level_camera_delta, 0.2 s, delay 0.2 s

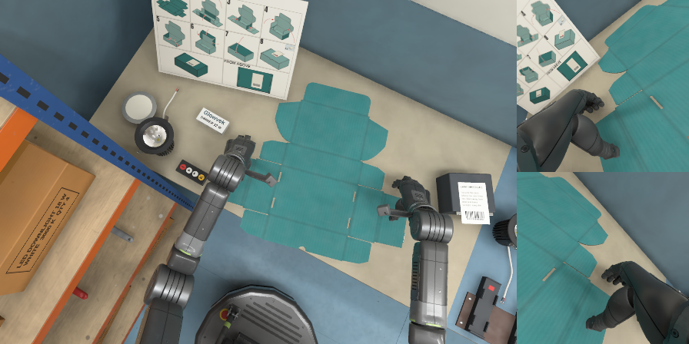R 401 968 137, -2 100 -9, 26 9 96, 83, tips 15 -3 124, 21 95 126, 4 95 125, -12 95 122, -28 97 106. L -28 967 252, -2 100 -9, -25 -9 -96, 83, tips 15 3 124, 21 -95 126, 4 -95 125, -12 -96 122, -28 -97 106. Base. Camera 1762, 1 97 22, 100 -1 0

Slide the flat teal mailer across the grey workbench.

R497518478500501501487t500507500i500498500m500498500r500500500l500499500 L498519482500501500488t500493500i500502500m500502500r500501500l501501500 B500500500
